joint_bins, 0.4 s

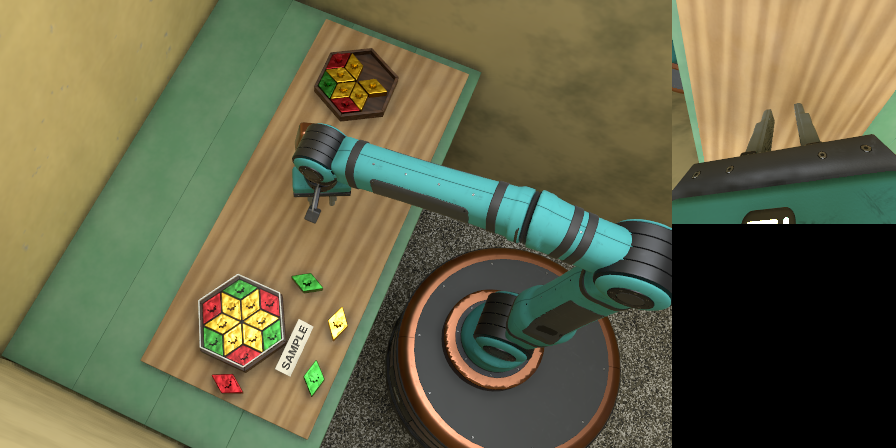R joints -3 -10 113 0 77 64, 549 26 92, 0 -1 -100, 87 49 0, 30. Camera 300 489 1403, 14 -31 -94, -89 -46 2

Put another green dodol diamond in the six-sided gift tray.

89 124 132 127 127 206 68
